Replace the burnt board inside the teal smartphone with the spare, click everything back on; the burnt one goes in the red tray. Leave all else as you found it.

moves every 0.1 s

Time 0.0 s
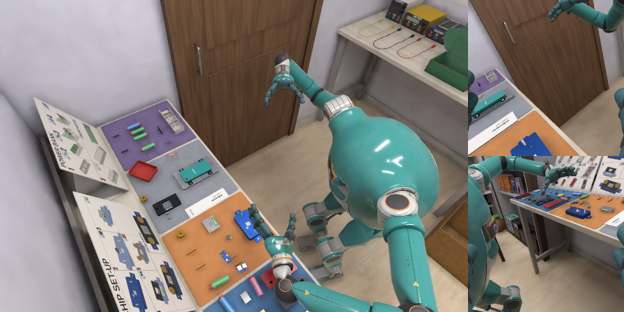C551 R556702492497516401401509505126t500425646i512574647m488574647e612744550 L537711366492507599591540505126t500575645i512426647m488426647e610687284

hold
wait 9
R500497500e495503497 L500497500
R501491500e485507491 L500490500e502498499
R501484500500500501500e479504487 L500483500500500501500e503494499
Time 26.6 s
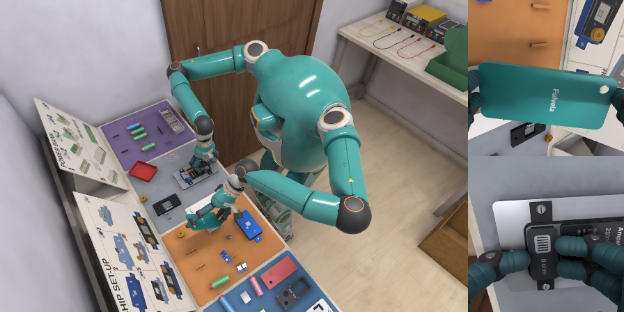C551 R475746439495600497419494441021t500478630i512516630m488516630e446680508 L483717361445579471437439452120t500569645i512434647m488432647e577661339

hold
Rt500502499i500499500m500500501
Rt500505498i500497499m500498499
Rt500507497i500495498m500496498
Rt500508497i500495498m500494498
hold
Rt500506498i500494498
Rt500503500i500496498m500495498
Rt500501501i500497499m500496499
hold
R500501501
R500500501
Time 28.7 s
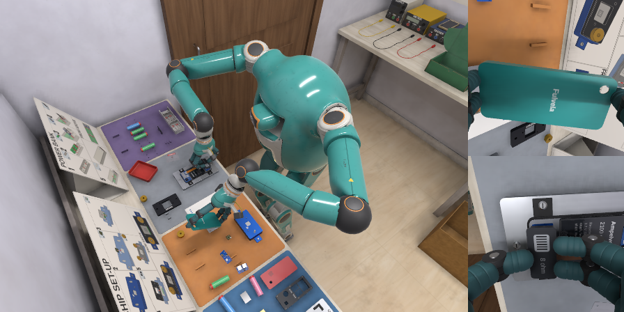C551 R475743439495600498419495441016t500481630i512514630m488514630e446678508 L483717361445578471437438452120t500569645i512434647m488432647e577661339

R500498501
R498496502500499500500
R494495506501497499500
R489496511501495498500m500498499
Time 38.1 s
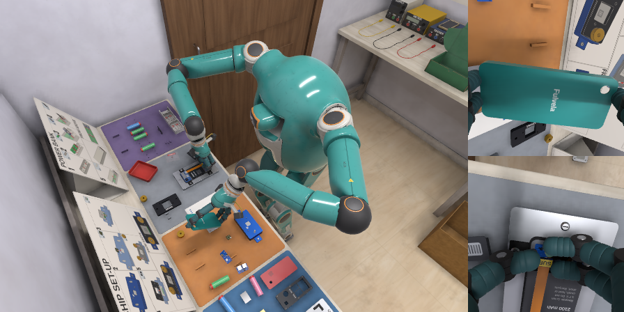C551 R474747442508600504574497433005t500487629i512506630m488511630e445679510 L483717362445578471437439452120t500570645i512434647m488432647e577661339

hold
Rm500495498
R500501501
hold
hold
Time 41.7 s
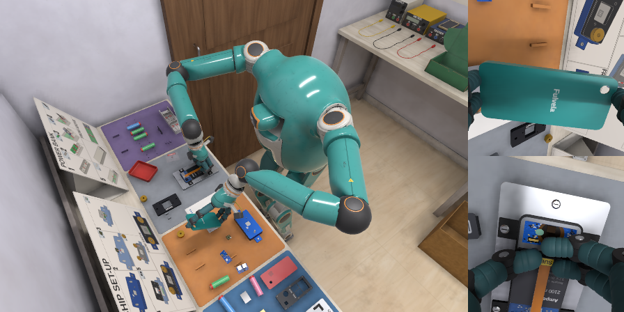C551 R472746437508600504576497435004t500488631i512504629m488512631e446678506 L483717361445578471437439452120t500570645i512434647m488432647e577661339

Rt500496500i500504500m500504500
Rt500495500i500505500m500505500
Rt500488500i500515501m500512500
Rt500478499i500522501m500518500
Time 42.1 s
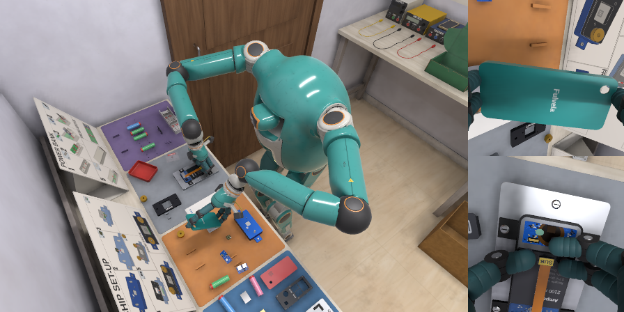C551 R472746437508600504576497435020t500480630i512514630m488520631e446678506 L483717361445578471437439452120t500570645i512434647m488432647e577661339

Rt500477498i500520501m500515500
Rt500481499
Rt500488499
Rt500503500m500499499
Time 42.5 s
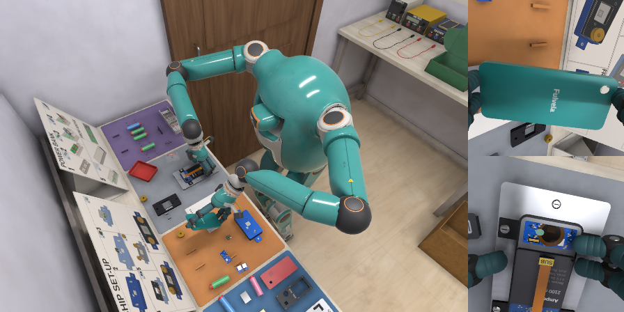C551 R472746437508600504576497435056t500458629i512530631m488532631e446678506 L483717361445578471437439452120t500570645i512434647m488432647e577661339

Rt500509501
R500497500
R501494501500501501500
R502493501499503501500
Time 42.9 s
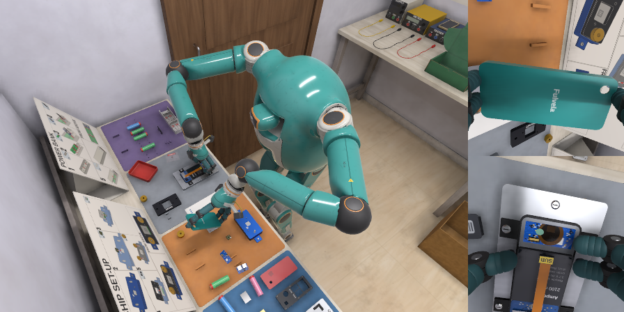C551 R472744438507600504575497434046t500467630i512530631m488530631e446678506 L483717361445578471437438452120t500570645i512434647m488432647e577661339

R503493502499505501500t500501500
R504494503499509502500
R506495503498511503500
R506498503498510503500
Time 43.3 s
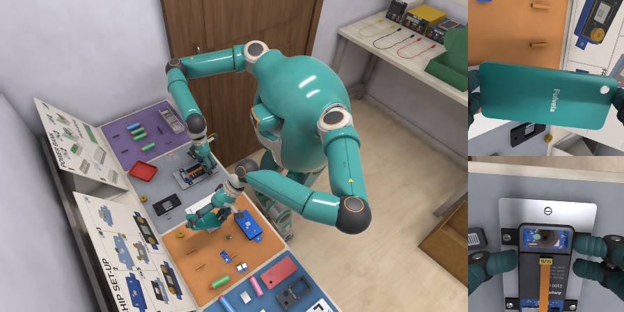C551 R474742439504600501566498425045t500468630i512530631m488530631e445676508 L483717361445578471437438452120t500570645i512434647m488432647e577661339

R505501503498509502500
R504503502499507501500
R502503501499504501500
R501503501
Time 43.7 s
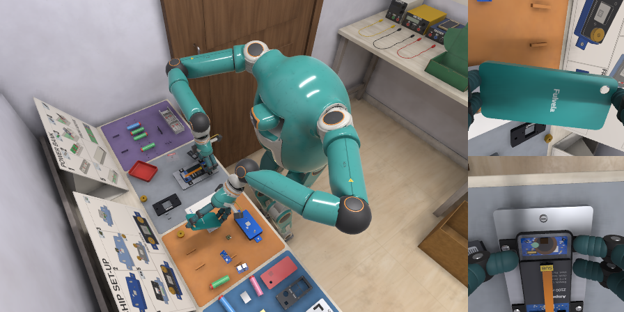C551 R476743439502600498559498419045t500468630i512530631m488530631e445677509 L483717361445578471437439452120t500570645i512434647m488432647e577661339

R500502501500501500500
R500501500
hold
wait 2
R500501500
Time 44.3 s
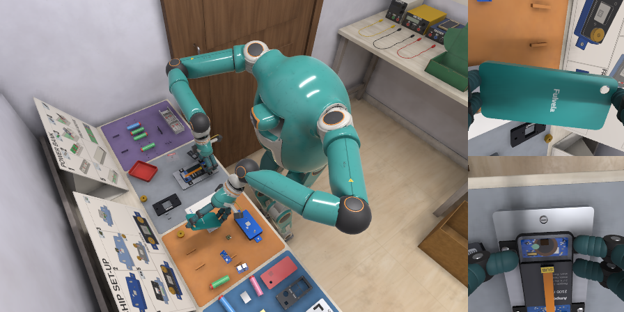C551 R476743439502600499558498419045t500468630i512530631m488530631e445677509 L483717361445578471437439452120t500570645i512434647m488432647e577661339

R500503500
R500506500
R500508500501499500500
R500508500
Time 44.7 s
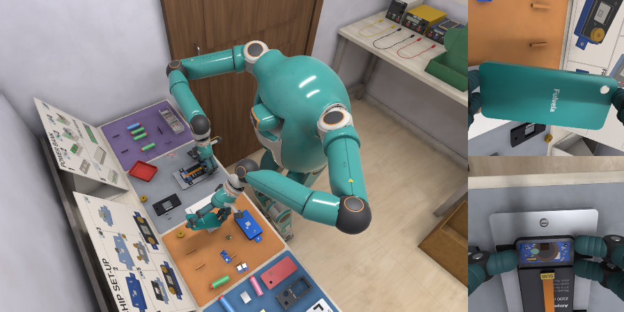C551 R476746439502600499559498419045t500468630i512530631m488530631e445679509 L483717361445578471437439452120t500570645i512434647m488432647e577661339

R500506500
R500504500 Lm500508502
hold
R500502500
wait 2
Rt500506500i500495500m500495500
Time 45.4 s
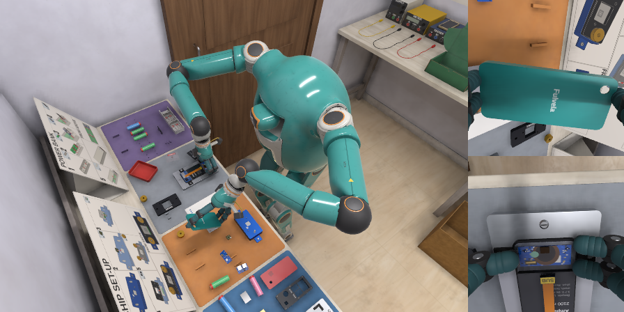C551 R476747439502600500559499419045t500468629i512530630m488530630e446680508 L483717361445578471437439452120t500570645i512434647m488432647e577661339

hold
hold
Rt500499500i500495500m500495500
Ri500495500m500500501
hold
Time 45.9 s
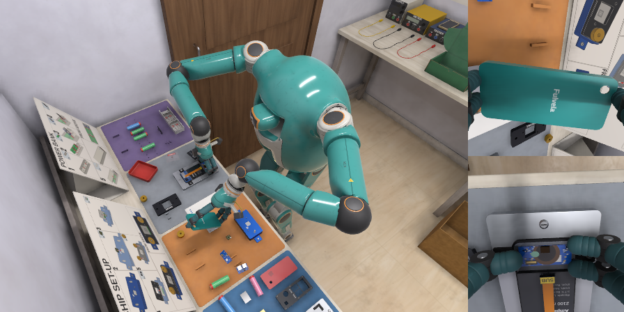C551 R476747439502600499559498419037t500471629i512524631m488526631e446680508 L483717361445578471437439452120t500570645i512434647m488432647e577661339

Ri500495500m500501500
Rt500502500i500499500m500499500
Rt500504499i500498499m500497499
hold
Rt500504499i500496499m500497499
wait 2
R500501501
R500499501
R500495501
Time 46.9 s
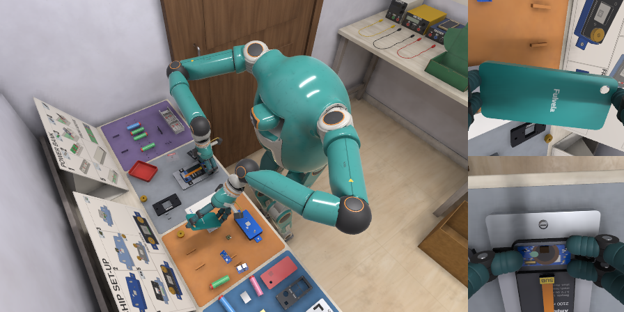C551 R476747439502600499559498419036t500472629i512525631m488525630e446680509 L483717361445578471437439452120t500570645i512434647m488432647e577661339

R499490501
R497484500499499501500
R493480499497498503500
R485479498495497505500e498483510
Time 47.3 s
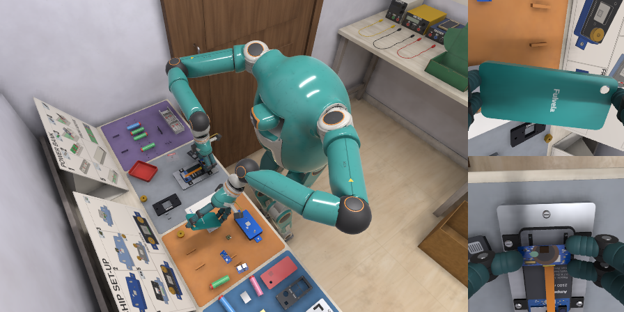C551 R475742439501600498560498420036t500472629i512524631m488525631e445676510 L483717361445578471437438452120t500570645i512434647m488432647e577661339

R478480498494495506500
R471482498492493508500
R467486498491491510500
R466490498491491512500
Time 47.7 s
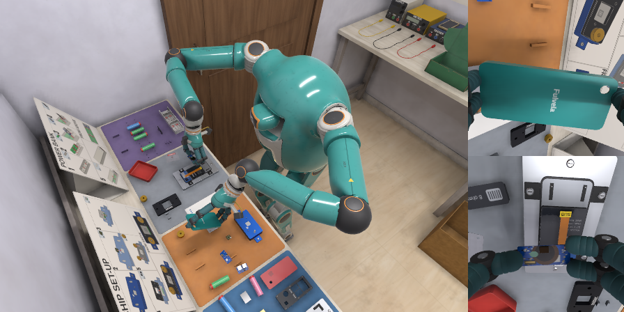C551 R464733438491599487567496426035t500472629i512524631m488525631e444670518 L483717361445578471437439452120t500570645i512434647m488432647e577661339

R466494498492492513500
R466497498494492512500
R466499497497492510500
R465499497501492507500
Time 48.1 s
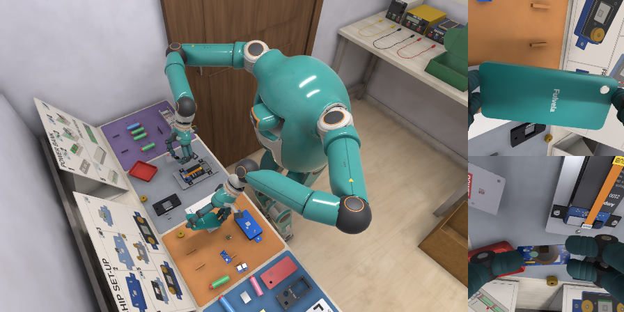C551 R446731436475593474578503437035t500472629i512524631m488525631e444669524 L483717362445578471437438452120t500570645i512434647m488432647e577661339

R465499496504492503500 Lt500488503m500509503
R465499495508492498500
R464500495511492495500
R464503495512492493500
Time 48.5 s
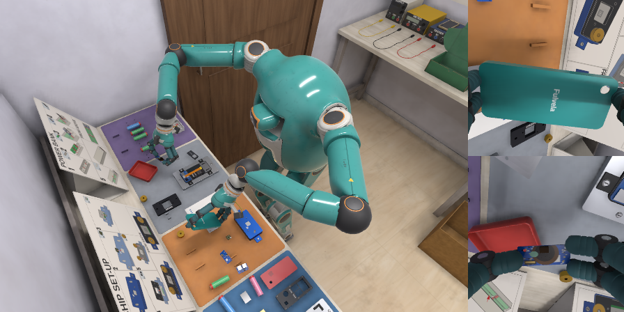C551 R430731434479596481585508448035t500472629i512524631m488525631e444668520 L483717361445578471437438452120t500570645i512434647m488432647e577661339

R465506495512492492500
R466510495511492492500
R468514496509492492500
R475516498507494494500
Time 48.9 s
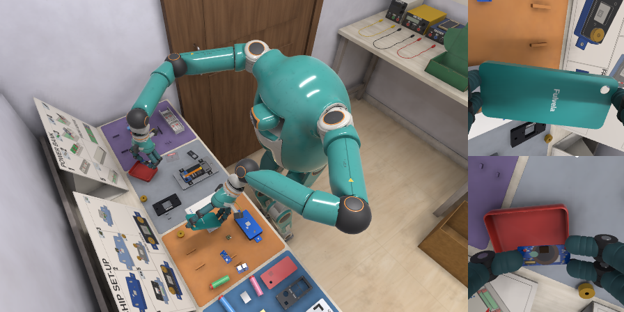C551 R417734432492600495591505459035t500472629i512524631m488525631e446671504 L483717361445578471437438452120t500570645i512434647m488432647e577661339

R482514499505496496500
R490511499502497498500
R496508500501499500500
R498504500
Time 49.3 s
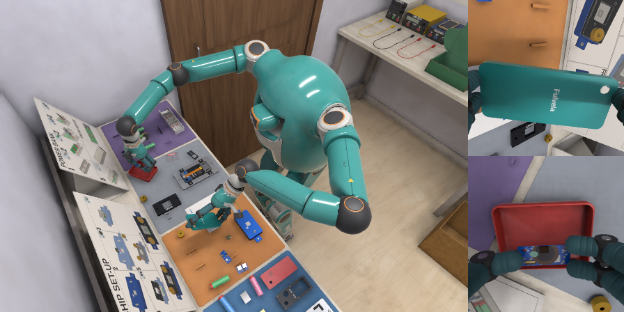C551 R411740431498600500593502465035t500472629i512524631m488525631e448674497 L483717361445578471437439452120t500570645i512434647m488432647e577661339

R499501500
hold
hold
R500502500
R500505500
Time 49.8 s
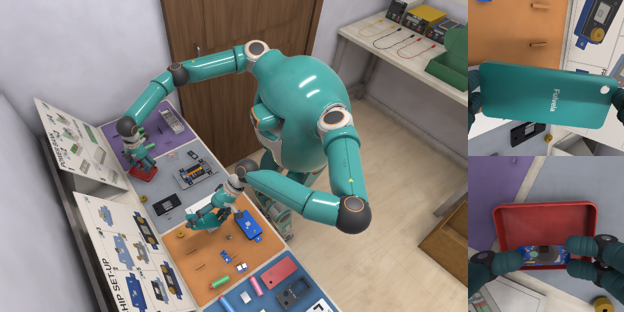C551 R411741431497600501593503464035t500472629i512524631m488525631e448674496 L483717361445578471437438452120t500570645i512434647m488432647e577661339

R501508500
R501510500
R500511500
R500510500e500501499
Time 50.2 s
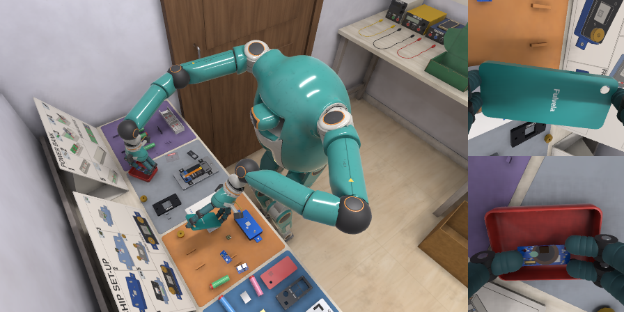C551 R411745431497600501593503464035t500472629i512524631m488525631e448676496 L483717361445578471437439452120t500570645i512434647m488432647e577661339

R500506500
R499503500
hold
hold
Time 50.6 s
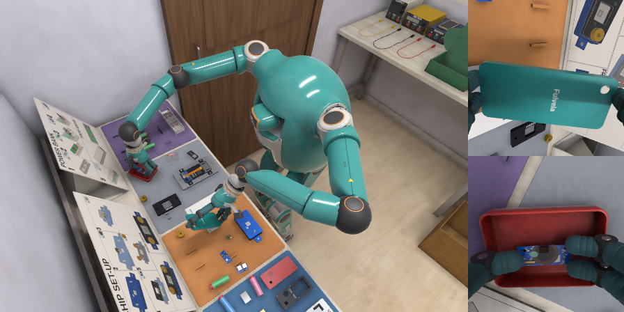C551 R411747431497600501593503464035t500472629i512524631m488525631e448676496 L483717361445578471437438452120t500570645i512434647m488432647e577661339

hold
Rt500504499m500497499
Rt500502499i500499499m500499499
Rt500499500i500503500m500503500
Rt500496500i500506500m500505500
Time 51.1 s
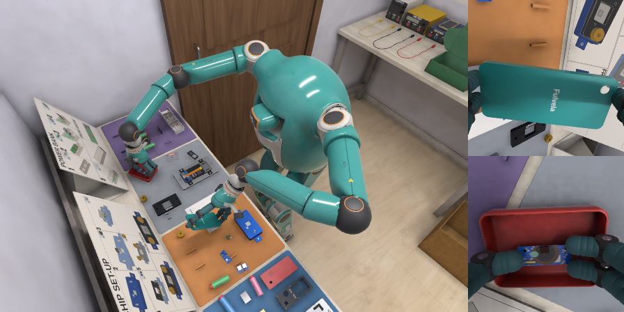C551 R411747431497600501593503464036t500472629i512525631m488526630e448676496 L483717361445578471437438452120t500570645i512434647m488432647e577661339

Rt500496501i500507500m500506500
Rt500496501m500504500
hold
Rt500498500i500501500
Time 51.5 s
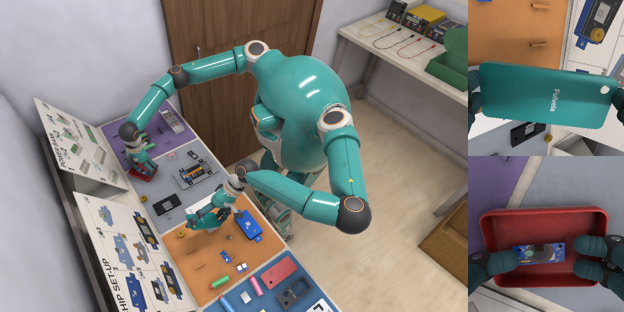C551 R411747431497600501593503464046t500468630i512531631m488531630e448676496 L483717361445578471437439452120t500570645i512434647m488432647e577661339

hold
hold
hold
Rt500494507i500509511m500509511
R501499500t500484516i500511515m500511515
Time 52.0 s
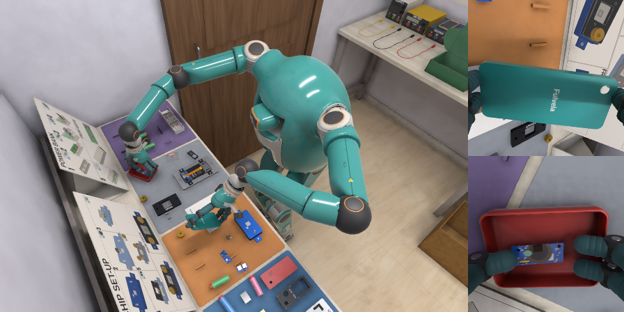C551 R411747431497600501593503464049t500466631i512532633m488532633e448676496 L483717361445578471437439452120t500570645i512434647m488432647e577661339

R501498500t500485516i500510514m500510514
R501501500t500488511i500509509m500508509
R500503501t500490504i500514506m500514506
R500503501i500517504m500516504
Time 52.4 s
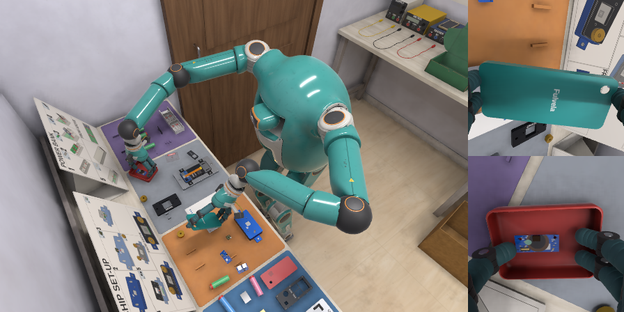C551 R411744431497600501593503464056t500463647i512536647m488536647e448675496 L483717362445579471437439452120t500570645i512434647m488432647e577661339

R500502501t500476499i500511501m500511501
R502500500t500484499i500508498m500507498
R502498500t500491499i500505498m500505498
R500497500t500501498i500501498m500501498
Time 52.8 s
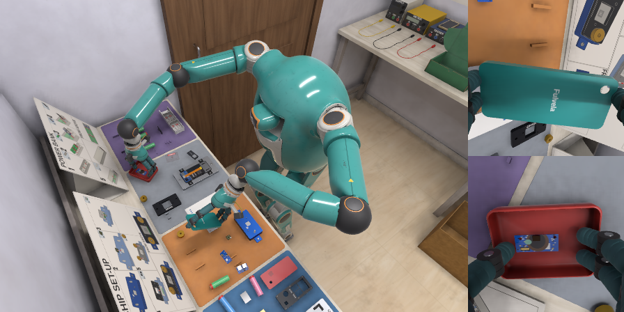C551 R411743431498600501593502464058t500461646i512537648m488537647e448674497 L483717361445579471437439452120t500570645i512434647m488432647e577661339

R499497500t500507498i500497499m500497499
R500497500t500504499i500498499m500498499
Rt500492500i500507500m500507500
R500498500t500489501
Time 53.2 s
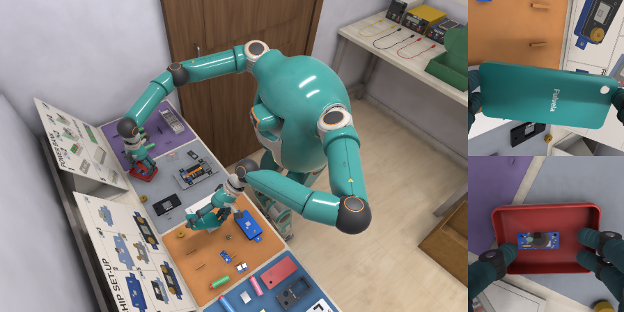C551 R411742432497600501593503464055t500465645i512537646m488537646e448674497 L483717361445578471437438452120t500570645i512434647m488432647e577661339

hold
Rm500503500
hold
hold
R500497500t500504496i500496495m500495495
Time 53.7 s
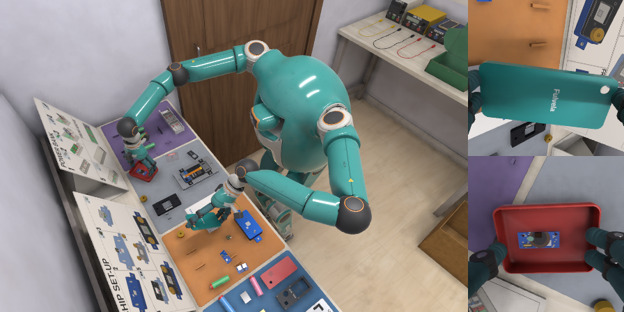C551 R411742432497600501593503464074t500454646i512544647m488545646e448674497 L483717361445578471437438452120t500570645i512434647m488432647e577661339

R501493500t500509491i500488485m500487484
R503486498500501500500t500512486i500488485
R506482496500503501500t500511489i500496495m500496495
R513480493501507502500t500506498i500500502m500500502
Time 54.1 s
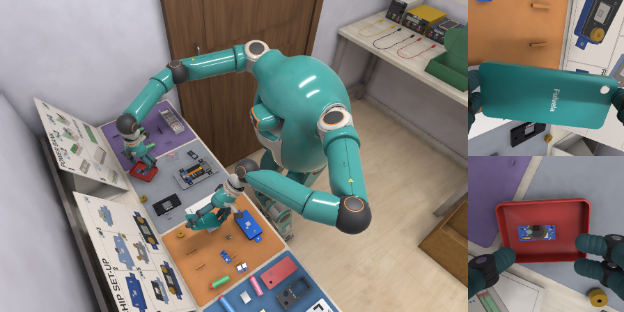C551 R412736431497600501593503462049t500466633i512532633m488532632e447671497 L483717361445578471437438452120t500570645i512434647m488432647e577661339

R520482489502510502500t500496503i500498497m500498498
R526485484502513503500t500496500 Lm500508502
R530490482502516505500t500500495
R532492481502517505500t500504496i500501500m500501500
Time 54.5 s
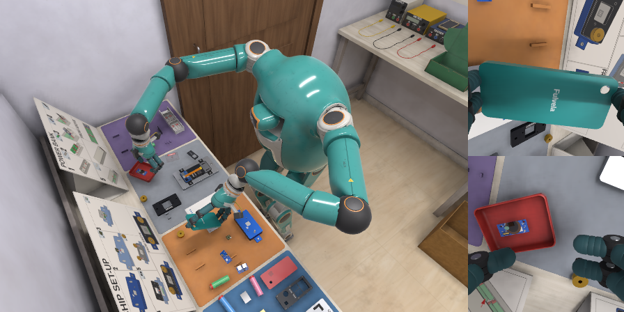C551 R421730426492600504585509448049t500465634i512530631m488530631e448667494 L483717361445578471437438452120t500570645i512434647m488432647e577661339

R532494481502516505500t500509495i500495498m500495498e506491483
R532496481501516505500t500501500i500499500m500499500e508492480
R531499481501516505500t500503499i500495498m500496498e509496480
R528500483501515505500t500497500i500502500m500503500
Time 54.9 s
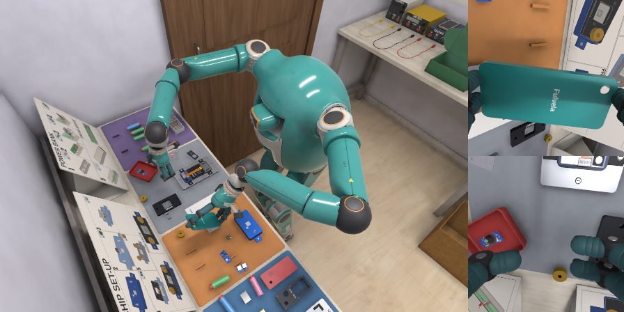C551 R435727418485599509568516429041t500470630i512528630m488528630e452663486 L483717361445578471437438452120t500570645i512434647m488432647e577661339

R524504487501512504500
R516501490500508503500i500503501m500503501
R510502494500505502500
hold
